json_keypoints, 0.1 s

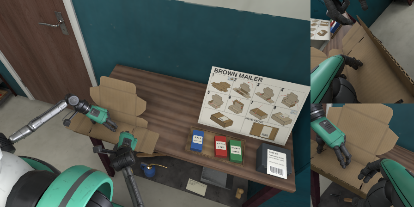R 363 -87 855, 11 35 -93, 98 9 15, 40, tips 15 21 124, 24 75 126, 6 76 125, -10 40 66, -22 39 60. L 459 57 793, 17 -3 -98, 1 100 -3, 96, tips 15 12 122, 24 -106 124, 7 -107 124, -10 -40 66, -22 -39 59. Base. Camera -8 -387 1737, 58 21 -79, 33 -95 -1
{"right": {"points": [350.1, -129.7, 966.3, 333.6, -90.2, 850.3, 392.5, -84.6, 859.2], "thumb": [15.1, 20.8, 124.4], "index": [23.5, 75.3, 125.6], "middle": [6.1, 75.8, 125.0], "ring": [-10.0, 39.9, 65.9], "little": [-21.5, 38.7, 59.5]}, "left": {"points": [438.5, 60.2, 911.4, 460.0, 114.6, 791.7, 458.9, -1.3, 795.0], "thumb": [15.5, 12.3, 121.9], "index": [23.5, -106.0, 124.2], "middle": [6.6, -106.9, 124.4], "ring": [-10.2, -40.0, 66.4], "little": [-21.5, -39.3, 59.4]}, "base": [0.0, 0.0, 0.000]}

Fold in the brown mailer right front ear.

{"right": {"points": [344.1, -162.7, 979.1, 311.1, -112.5, 870.7, 372.9, -104.6, 873.5], "thumb": [15.5, 18.0, 123.9], "index": [23.7, 75.4, 125.5], "middle": [6.0, 76.0, 125.1], "ring": [-10.1, 40.1, 65.6], "little": [-21.0, 38.8, 59.0]}, "left": {"points": [437.6, 58.2, 896.6, 457.0, 112.4, 778.2, 455.8, 3.9, 778.0], "thumb": [18.5, 8.3, 122.9], "index": [24.5, -106.0, 124.2], "middle": [8.9, -106.4, 125.7], "ring": [-10.3, -39.8, 66.9], "little": [-21.2, -39.4, 59.4]}, "base": [0.0, 0.1, 0.000]}
